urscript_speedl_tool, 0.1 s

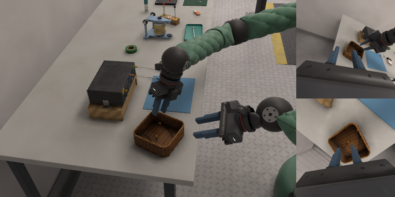R -9 735 807, -29 96 -7, 77 28 58, 30. L 104 634 615, -83 47 29, 23 -19 96, 40. Camera 1710, -4 64 77, 100 7 0

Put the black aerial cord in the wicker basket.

speedl(in_tool([-0.006, 0.022, -0.198, 0.00, 0.00, 0.00]), a=5) # right
rq_move(185) # right
speedl(in_tool([0.000, 0.000, 0.001, 0.00, 0.00, 0.00]), a=5) # left
rq_move(163) # left
